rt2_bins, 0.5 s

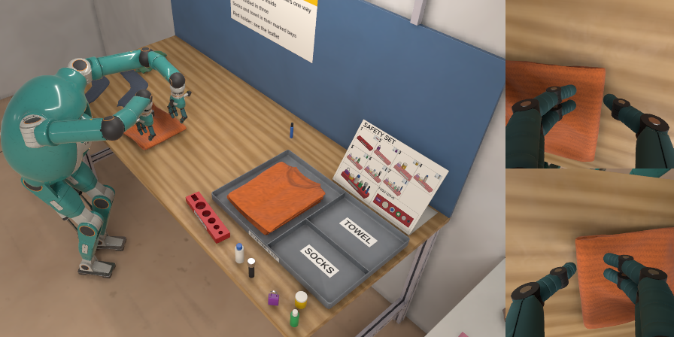R 396 79 83, -13 11 -98, -75 63 17, 36, tips 0 -27 146, 12 26 147, -12 26 147. L 515 223 85, -12 11 -99, 76 -62 -16, 36, tips 0 27 146, 12 -26 147, -12 -26 147. Base. Camera 1087 -1626 1488, -8 73 -68, 99 10 -1

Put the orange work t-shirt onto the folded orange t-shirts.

0 127 127 97 128 128 128 182 128 128 128 128 128 128 128 128 128 128 129 95 128 128 128 182 128 128 128 128 128 128 128 128 128 128 128 128
